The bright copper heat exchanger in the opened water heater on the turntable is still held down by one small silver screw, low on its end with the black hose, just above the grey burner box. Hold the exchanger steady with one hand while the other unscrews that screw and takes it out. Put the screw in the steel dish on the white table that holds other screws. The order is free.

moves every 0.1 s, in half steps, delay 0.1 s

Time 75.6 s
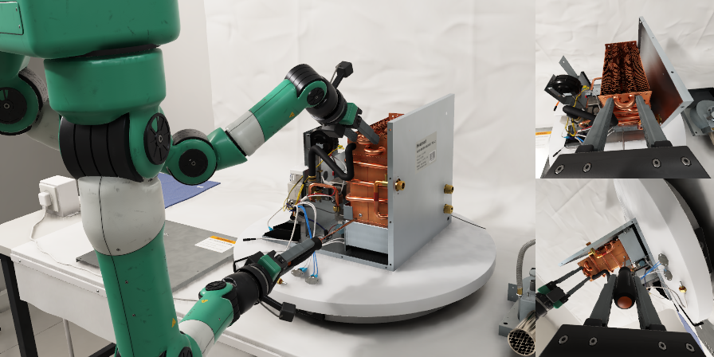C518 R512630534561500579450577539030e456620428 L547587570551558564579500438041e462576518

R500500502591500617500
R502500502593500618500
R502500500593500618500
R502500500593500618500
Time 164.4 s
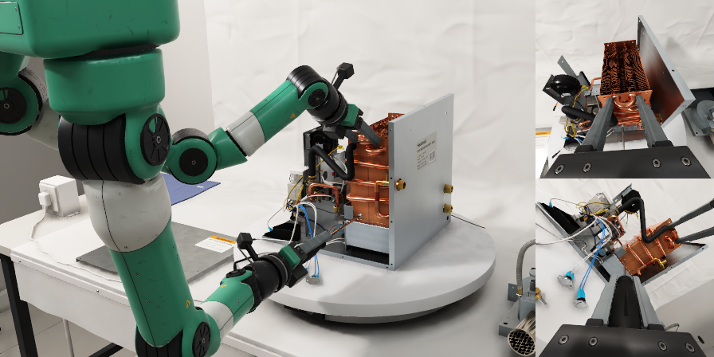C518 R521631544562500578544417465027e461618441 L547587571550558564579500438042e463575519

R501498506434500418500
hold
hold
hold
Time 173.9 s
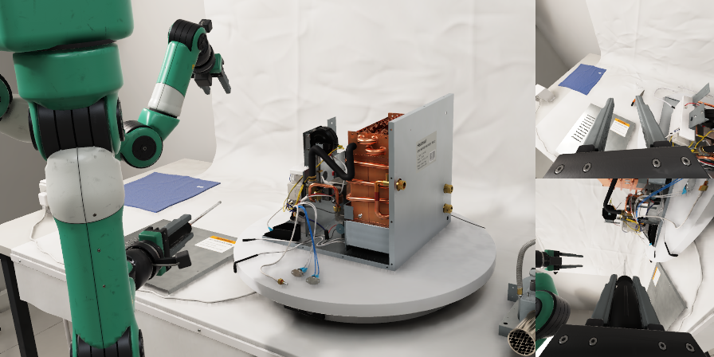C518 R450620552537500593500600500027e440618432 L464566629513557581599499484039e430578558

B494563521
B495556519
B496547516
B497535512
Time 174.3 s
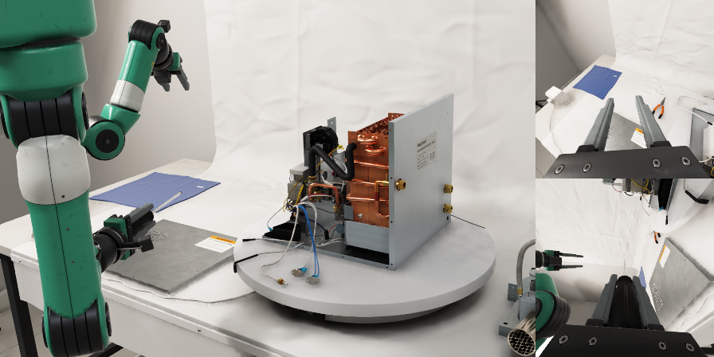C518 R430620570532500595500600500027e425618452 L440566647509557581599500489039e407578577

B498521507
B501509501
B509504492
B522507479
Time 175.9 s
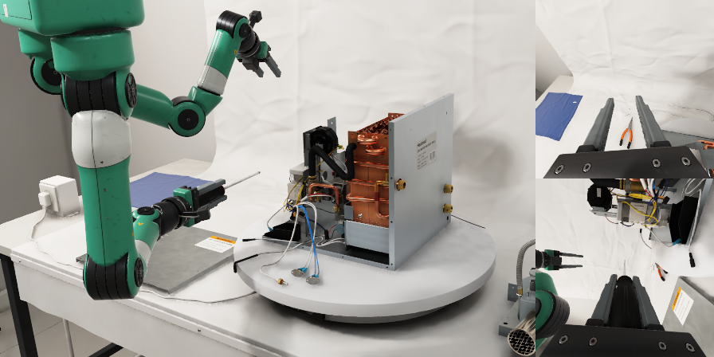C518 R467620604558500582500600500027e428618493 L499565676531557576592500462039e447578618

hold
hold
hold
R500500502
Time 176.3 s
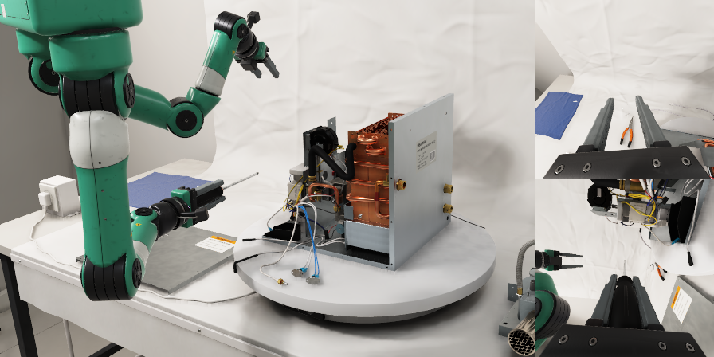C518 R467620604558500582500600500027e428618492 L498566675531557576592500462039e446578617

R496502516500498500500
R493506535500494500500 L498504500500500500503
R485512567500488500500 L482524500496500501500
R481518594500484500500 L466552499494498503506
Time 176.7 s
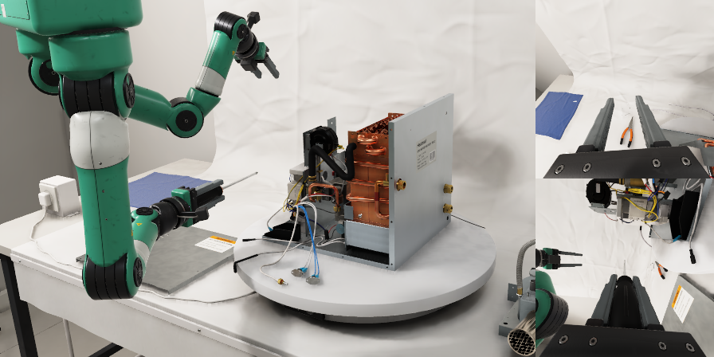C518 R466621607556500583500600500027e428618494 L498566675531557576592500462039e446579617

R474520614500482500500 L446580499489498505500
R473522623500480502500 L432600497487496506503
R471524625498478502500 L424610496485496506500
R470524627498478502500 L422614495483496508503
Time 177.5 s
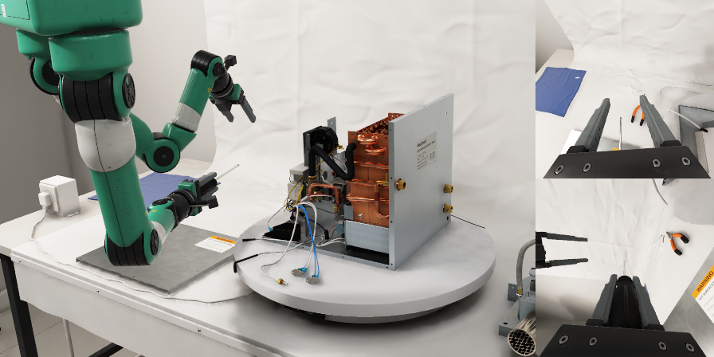C518 R458627645538499593501600501027e429618525 L477597674525570567594500465054e430599618

R507512596498492502500 L428616496485496506500
R513508570 L438616496487498506496
R511504540 L458614494491498505500
L478608495494500503494
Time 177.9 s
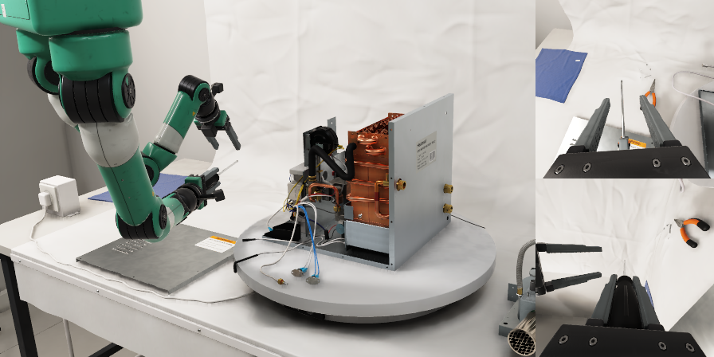C518 R459629660534500594500600500027e432612543 L465616674522576562594500466052e416609615

L492588497
L498566498
L500538500
hold
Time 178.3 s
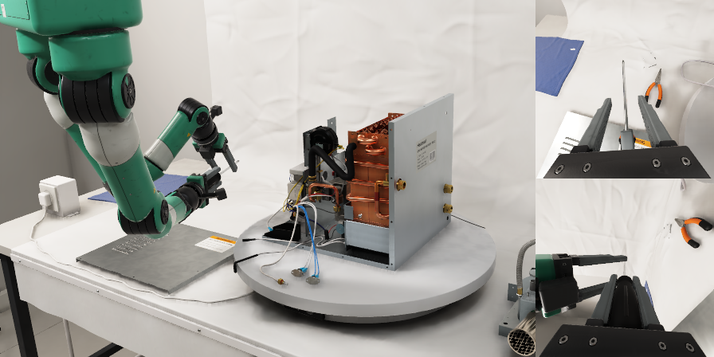C518 R460629661534500594500600500027e432610545 L464630673521577560594500466048e408614611

hold
L500500500
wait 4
R500502498
hold
hold
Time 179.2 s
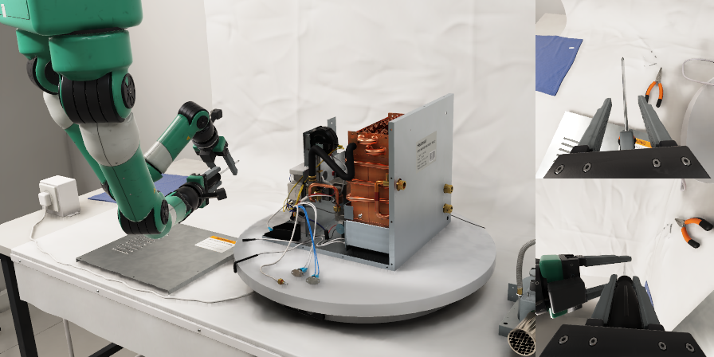C518 R460629661534500594500600500027e432610545 L464631673521577560594500466048e406614611

hold
hold
L500500500500500500460
L500500500500500500460
L500500500500500500460
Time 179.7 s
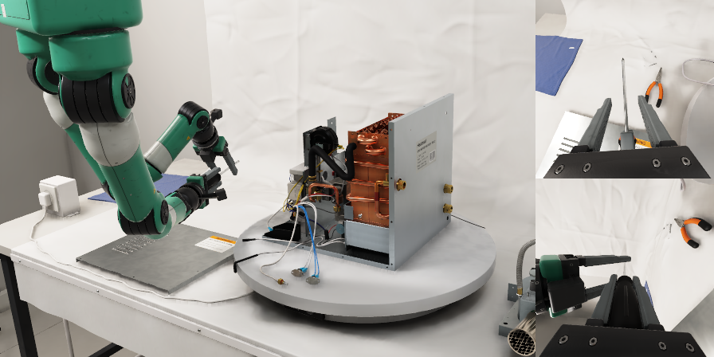C518 R460629661534500594500600500027e432611545 L464631673521577560594500466048e406614611

L500500500500500500470
hold
hold
hold
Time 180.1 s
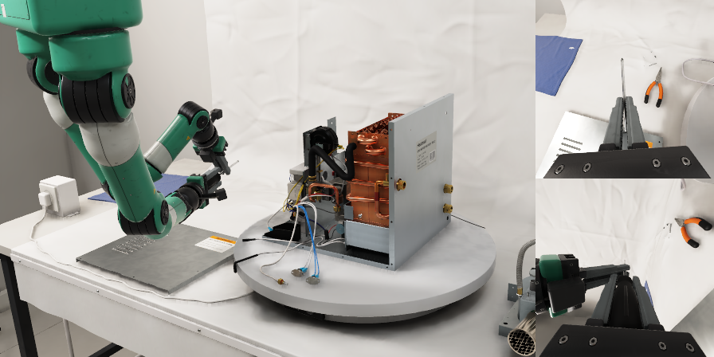C518 R459629661533500594500600500027e432611545 L464631673522577560594500466005e406614611

hold
R502500500500500500517
hold
hold
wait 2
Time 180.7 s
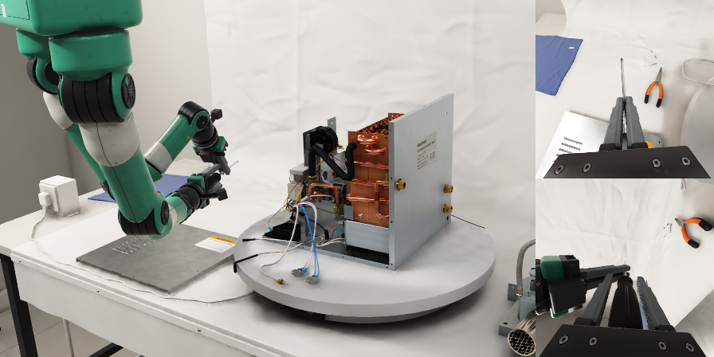C518 R460629661533500594500600500044e432611545 L464631673521577560594500466005e406614611

hold
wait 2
R494500487
R483500459
R483502429
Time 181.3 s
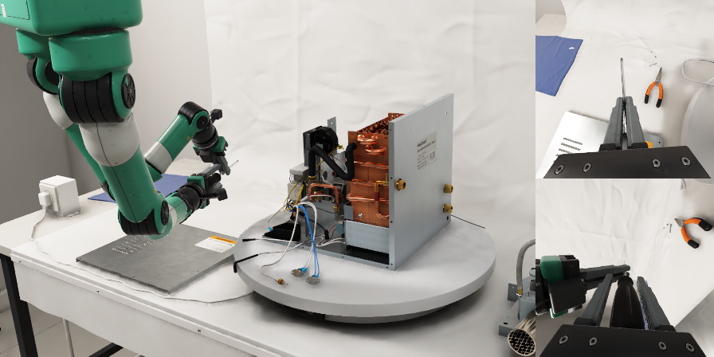C518 R460629661533500594500600500044e432611545 L464631673521577560594500466005e406614611

R493502404
R510498394
R525494392
R524482400502502498493
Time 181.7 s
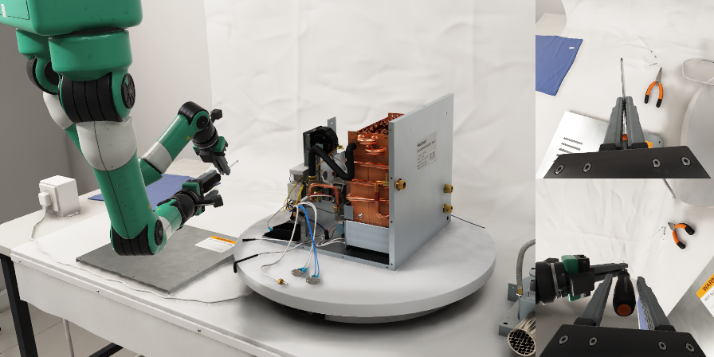C518 R458630650533501594500600500044e431617530 L464631673521577560594500466005e406614611

R514466415
R502450430502502500490
R495440437 L504508515
R493434436500500498500 L512522534
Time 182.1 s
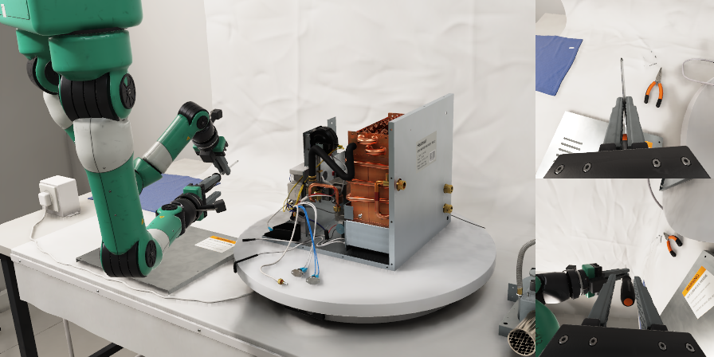C518 R461627634534500594500600500032e429619515 L464631673521577560594500466005e406614611

R493446449490498470500 L522540560
R496466469475498430500 L529554581
R499486490462500394500 L534562593
R500496500457500373500 L535566600500500498500
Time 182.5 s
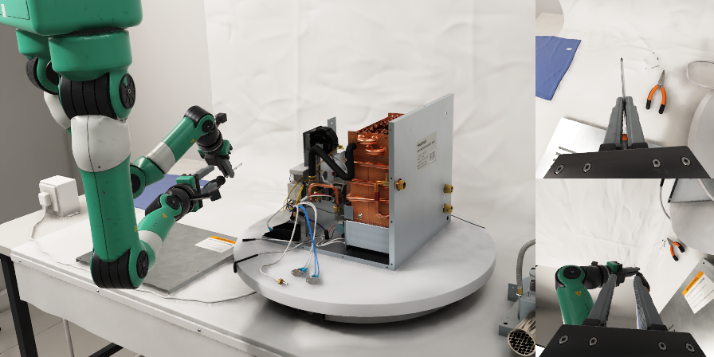C518 R460617624533500594512599495032e428620506 L467636681521577560594501467005e408613614

R500498500453500368500 L535568598
R500500500454500366500 L534572593
R500500500454500366500 L526584574
R500500502453500368497 L518598549
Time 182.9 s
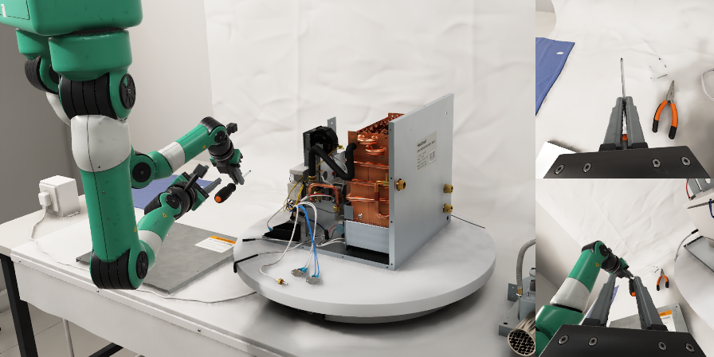C518 R460617624534500594573563474032e428620506 L472647697521577560594500467005e413608622

R508504499461502398500 L507608523
R521508495476508438500 L501610506
R548514490489516474497 L500588502
R572522488497526494492 L500560498
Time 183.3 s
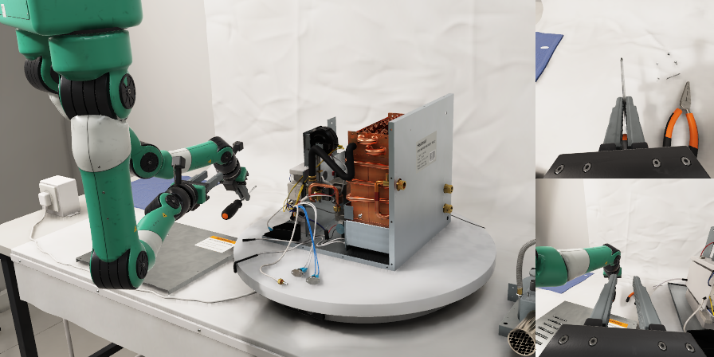C518 R460617624534500594594507466029e428620506 L475662703521577561594500467005e416605627

R593526484500534500500 L500536498
R599528481500538500500 L500524498
R579520485500532500500 L500516500
R548512488 L500510500
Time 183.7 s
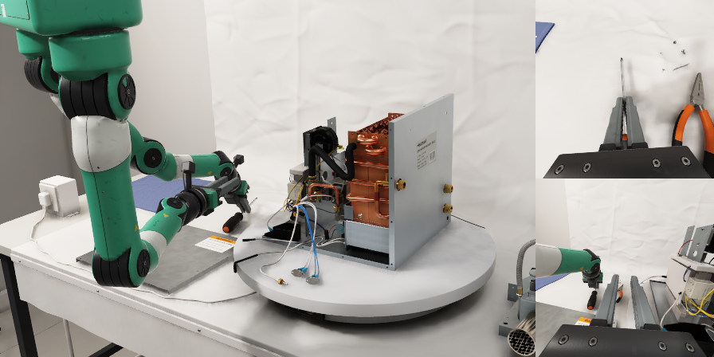C518 R474621622549500587587500451021e428620509 L475672703522577561594500467005e418603628

hold
hold
R500500500
hold
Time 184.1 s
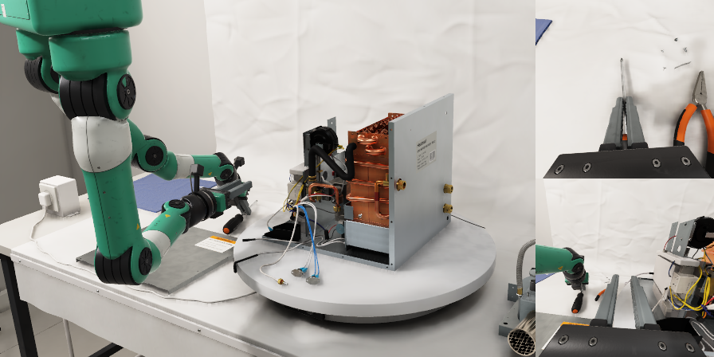C518 R480623620557500583583500443021e429620510 L475673703522577560594500467005e419602629

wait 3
L498502500
hold
hold
L498500500502500500527
hold
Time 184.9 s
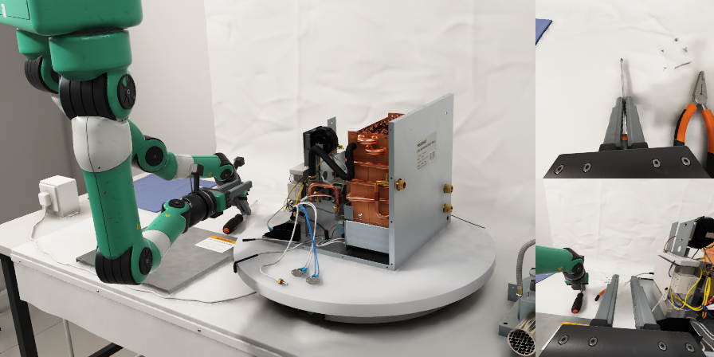C518 R480623620557500583583500443021e429620510 L474673703522577560594500467005e419602629

hold
hold
hold
L500500500
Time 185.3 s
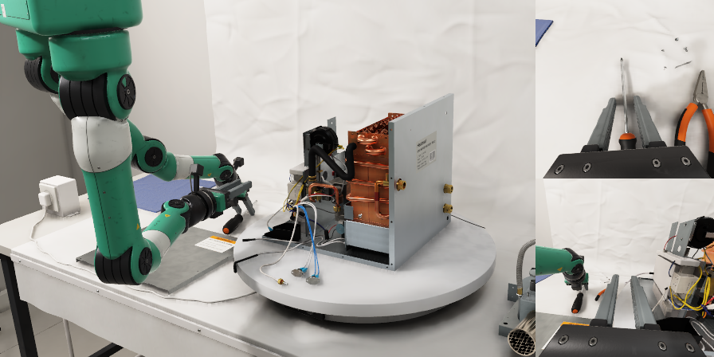C518 R480623620557500583583500443021e429620510 L474673703521577561594500467032e419602629

L500496500500500500504
L500480500
L500456498500500500507
L501424496
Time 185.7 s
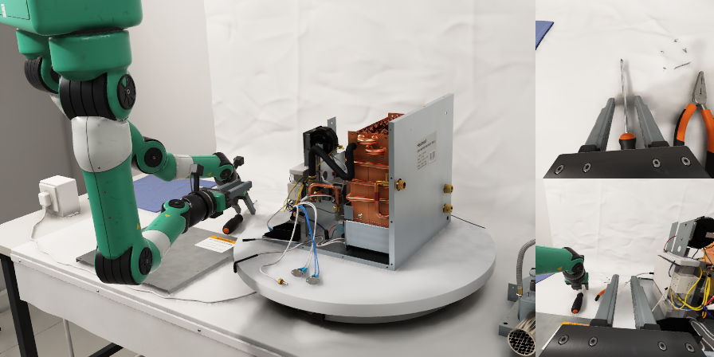C518 R480623620557500583583500443021e429620510 L474672703522576561594500467042e418603628

L504398488502504498500
L509382477506506497500
L513376463509510495504
L516376454513512494500
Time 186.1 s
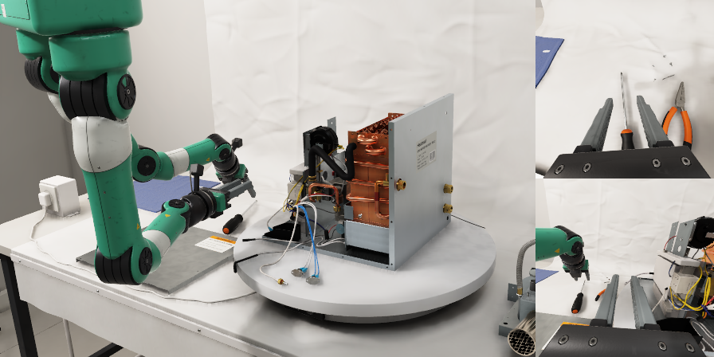C518 R480623620556500583583500444021e429620510 L475656701524575562594500465047e414607625

L517376446513514492500
L517376446515516492500
L520376444513516492500
L520376444515516492500
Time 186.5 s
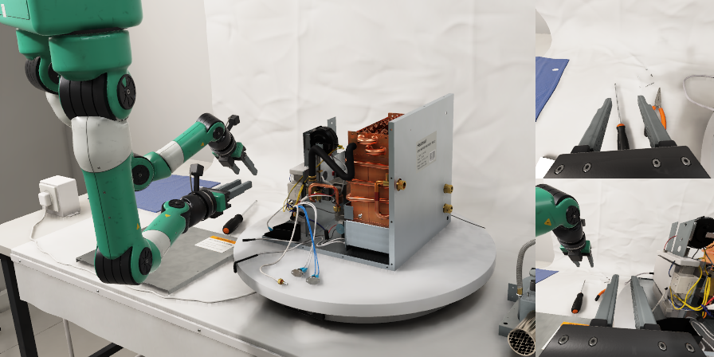C518 R480623620556500583583500444021e429620510 L478636692532569565590498457047e412610619

L520376444513516492504
L520376444515516490500
L520376444515516490504
L520374444515514490500
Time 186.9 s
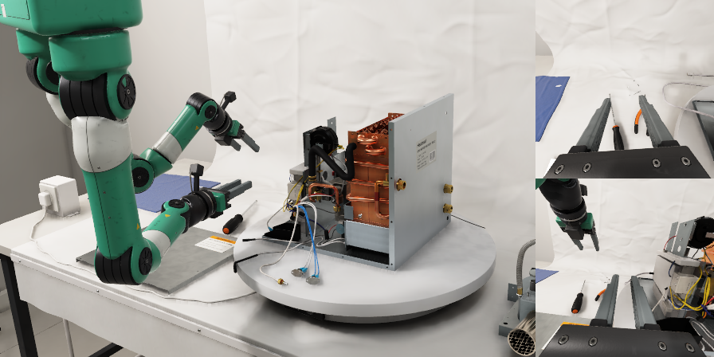C518 R480623620556500583583500444021e429620510 L480618684540563566587498450051e412611616

L520374444513514492500
L520374444513514492500
L520374444513516492503
L520374442515516492500
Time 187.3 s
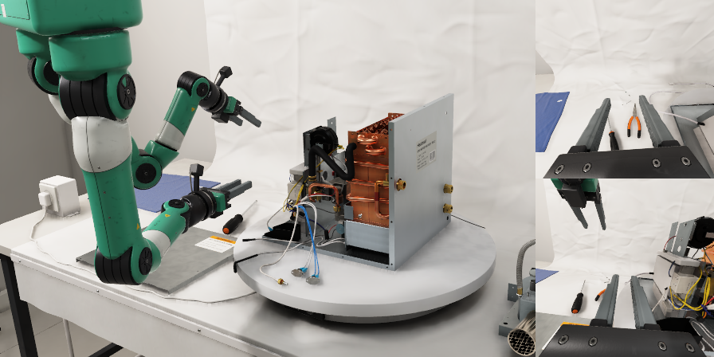C518 R480623620557500582582500443021e429620510 L483598675548555568582498443052e418608615

L520376442515516492500
L522378440515514492500
L527388435513514492503
L537410424509510493500
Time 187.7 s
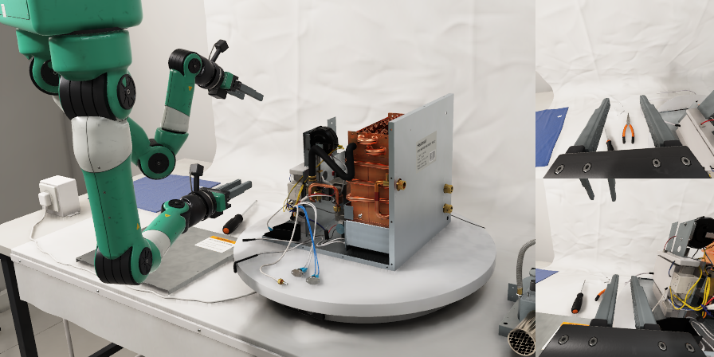C518 R480623620557500582582500443021e429620510 L487576665558546567576500435058e427602614

L547438409
L559462397502504498500
L564478390502502498504
L566484386
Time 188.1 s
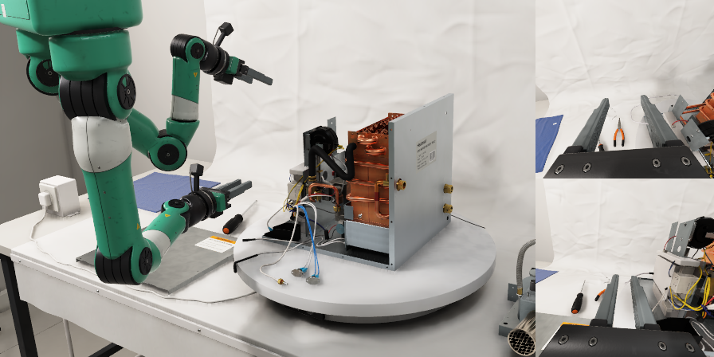C518 R480623620557500582582500443021e429620510 L494565650561543566573500432062e437595607

L566486384
L568486384500500500500
L563488392
L552490412
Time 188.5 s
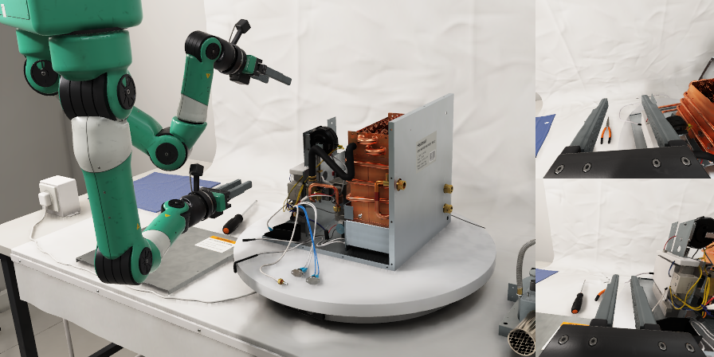C518 R480623620557500582582500443021e429620510 L505563632561542567574500432062e441591593

L537494436500502500503
L521496467
hold
hold
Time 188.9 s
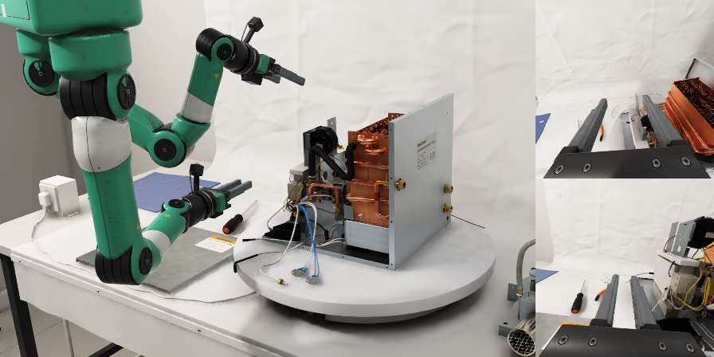C518 R480623620557500582582500443021e429620510 L511562622561542567573500432065e443587585

L500500498
hold
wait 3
B495498506
B486493520
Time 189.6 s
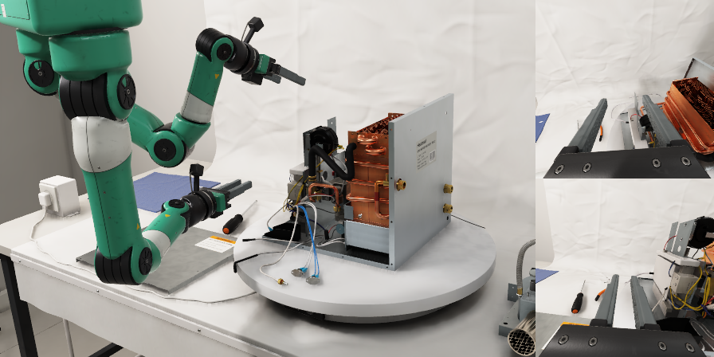C518 R479623620556500583583500444021e429620510 L511562621562542566573500432065e443586585

B474487539
B464480556
B457476566
B454475570
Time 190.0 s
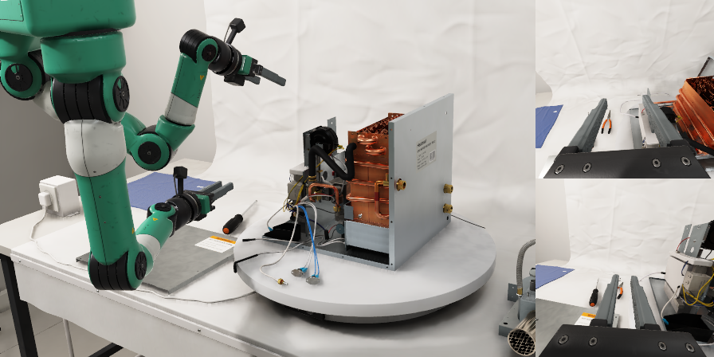C518 R465622619547500588588500453021e427620505 L496562623554542573580500440065e435586580

B456476567
B462479559
B472484544
B484492526
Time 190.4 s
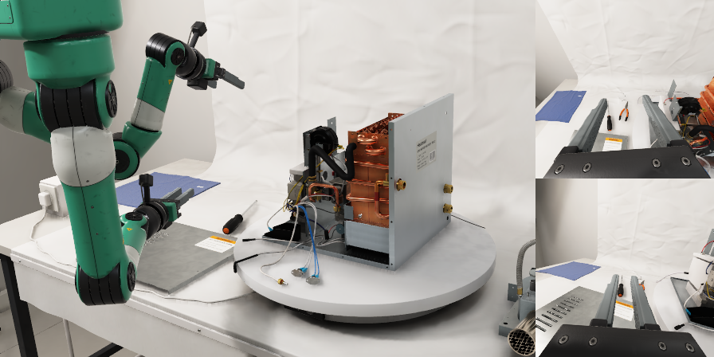C518 R442623611531500595595500469021e425620493 L472562621540543581589500455065e419587568

B495495508
B502489497
B504475491
B505461489
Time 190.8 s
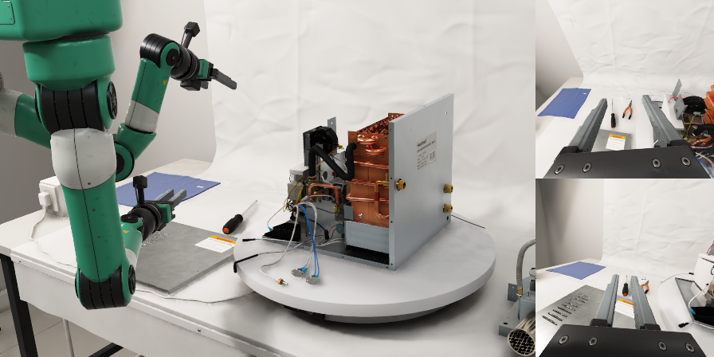C518 R440622610528500596596500472021e426620489 L470562621538542582591500458065e417587564

B506449486
B507440484
B508433483
B508431482
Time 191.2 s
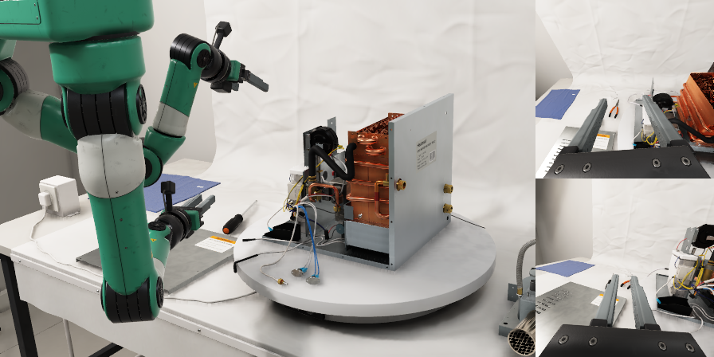C518 R461623594532500595595500468021e440620477 L492562604542542580589500454065e433587552

B508431482
B507436482
B506442484
B505452487
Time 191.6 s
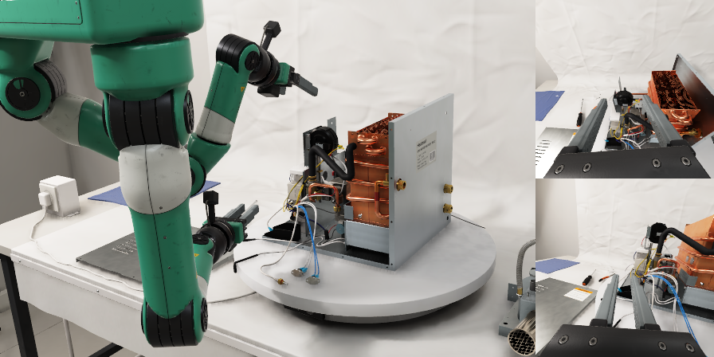C518 R486623574537500593593500463021e459620457 L517562582545542578586500450065e456586533

B504463490
B503477494
hold
hold
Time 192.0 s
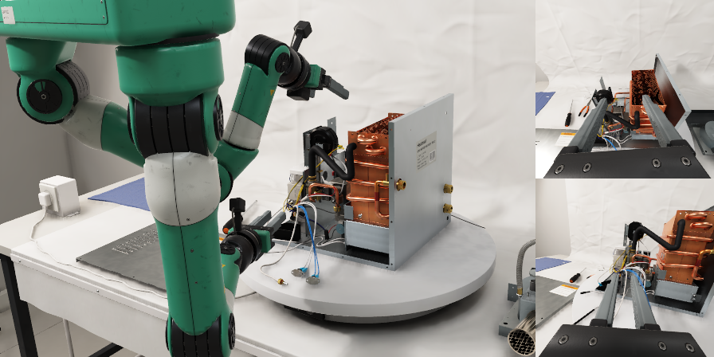C518 R498623563539500592592500461021e469620445 L529562570547542577585500448065e469586521

hold
hold
hold
L500500500
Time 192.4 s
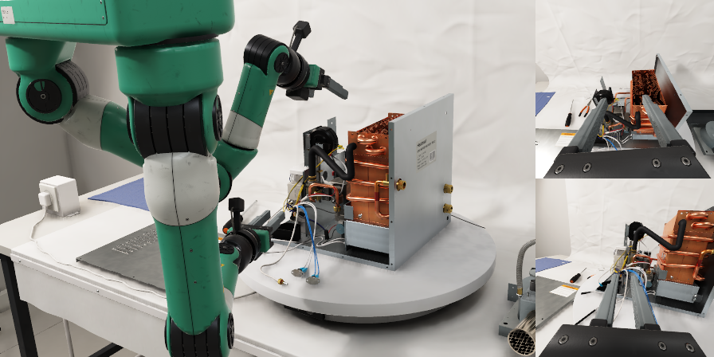C518 R497623563539500592592500461021e470620446 L528562571547542577585500448065e469586521

hold
hold
R513502496500504500500 L507512493498502502500
R530506490500508500500 L516524484493506505500
R557510480500514500500 L530544470489510509500
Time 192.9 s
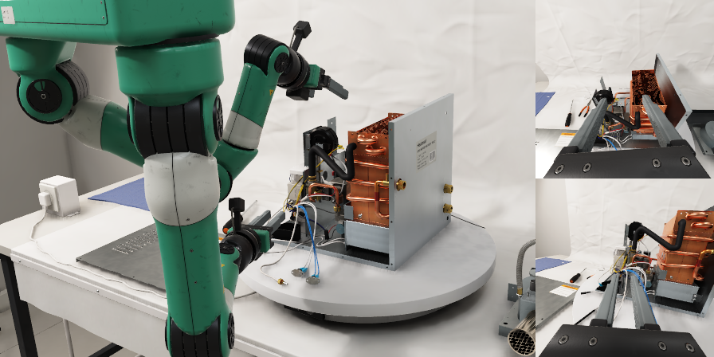C518 R498623563539500592592500461021e470620445 L529562571547543577585500448065e469587521

R579516470500520500500 L539556463485512510500
R596518465500524500500 L544564458482512512500
R600518463500528500500 L544566460482512512500
R602518465500528500500 L543564478485512508500
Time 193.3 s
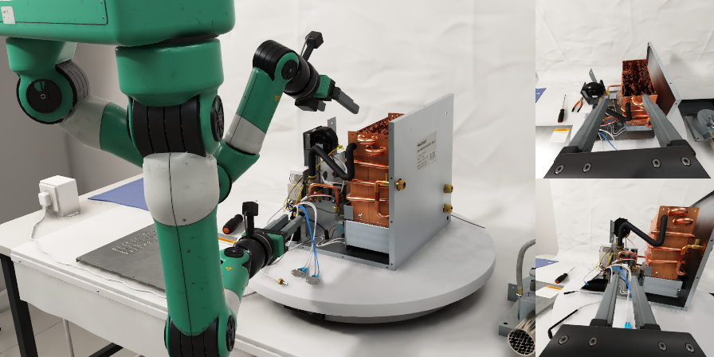C518 R509625559547500588588500453021e470620445 L534570565549550571582501443065e469587520

R599518473500526500500 L544560502489508505500
R591518498500520500500 L545556528494506503500
R581518525 L545552542
R572516552500506500500 L538542544
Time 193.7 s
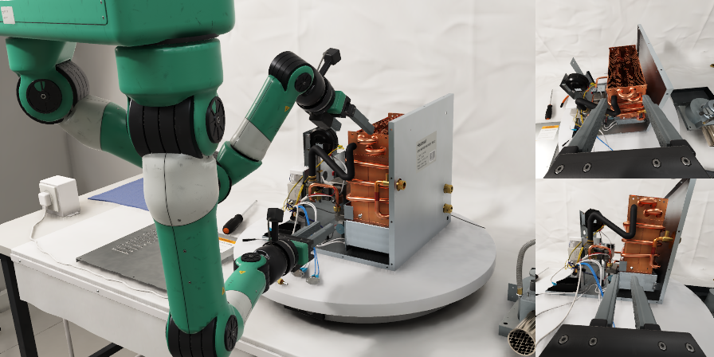C518 R525628555559500581581500441021e470620447 L541580564550557565579500439065e469587522

R564514565 L529532536
R550512559 L519522527
R536508547 L514516518
R521506527 L509510511
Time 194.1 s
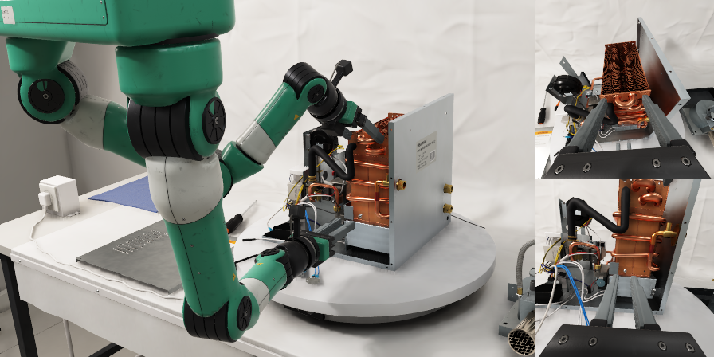C518 R536630564561500579579500439021e475618459 L547586570550558564579500438065e469587526

hold
hold
hold
hold
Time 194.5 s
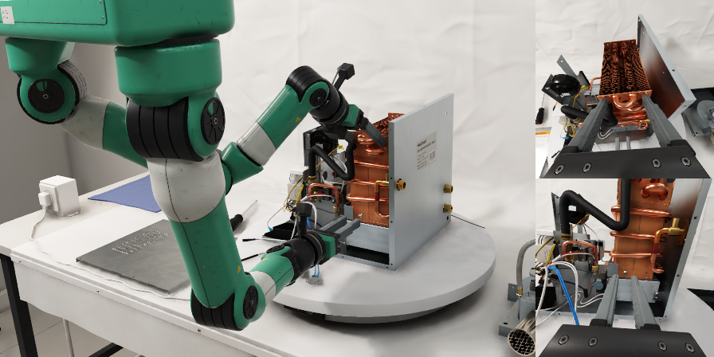C518 R538631567561500579579500439021e477617463 L548588571550558564579500438065e469587526

hold
hold
R502498502
R501498504
hold
R501498504
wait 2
R511498512 L501498504502500498460
